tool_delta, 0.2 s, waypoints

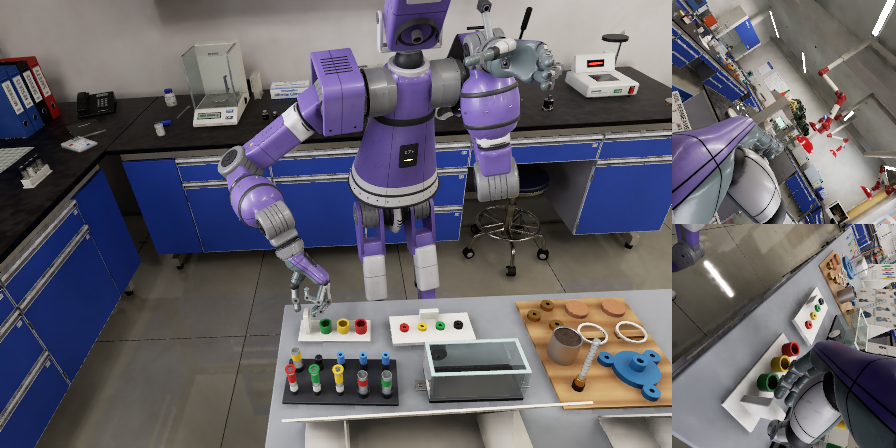R -117 739 714, -25 88 -41, 97 24 -6, 24, tips 15 27 124, 24 66 125, 6 66 126, -10 40 66. L 251 203 687, -58 -7 -81, -81 4 58, 96, tips 15 12 123, 21 -106 124, 4 -106 125, -13 -107 122. Base. Camera 1670, -4 58 82, 100 7 0

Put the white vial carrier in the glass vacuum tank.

R504503507500500500492t500504500i500496500m500494499r500500500 L500500500 B500500500
